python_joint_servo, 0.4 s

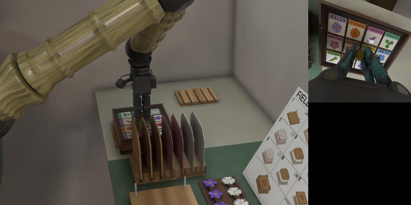R joints 129 35 38 119 -70 -54 -82, 639 -168 78, -1 0 -100, 59 81 -1, 20. Torso joints 634. Base. Camera -394 -1237 832, 64 63 -43, 69 -73 -4
arm.servo_j([2.253, 0.607, 0.655, 2.071, -1.224, -0.939, -1.424])
arm.gripper.move(0.020)
torso.move(0.634)
base.move(0.000, 0.000, 0.000)

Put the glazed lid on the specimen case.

arm.servo_j([2.238, 0.611, 0.659, 2.069, -1.240, -0.937, -1.416])
arm.gripper.move(0.011)
